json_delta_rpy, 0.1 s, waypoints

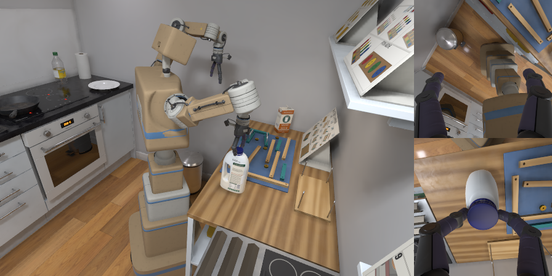R 293 -311 232, 1 0 -100, 80 60 0, 41, tips 0 -29 145, 0 28 144. L 358 198 431, 0 0 -100, 0 -100 0, 126, tips 0 75 146, 0 -74 147. Base. Camera -208 -1142 837, 32 80 -50, 94 -34 7

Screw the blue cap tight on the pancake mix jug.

{"right": {"position": {"x": 0.8, "y": -0.7, "z": -0.1}, "rotation": {"roll": 0.0, "pitch": 0.1, "yaw": 0.5}, "grip": 0.21, "thumb": {"thumb_x": 0.0, "thumb_y": 35.7, "thumb_z": -15.8}, "index": {"index_x": 0.0, "index_y": -48.1, "index_z": -23.9}}, "left": {"position": {"x": 0.8, "y": 0.1, "z": -0.2}}}
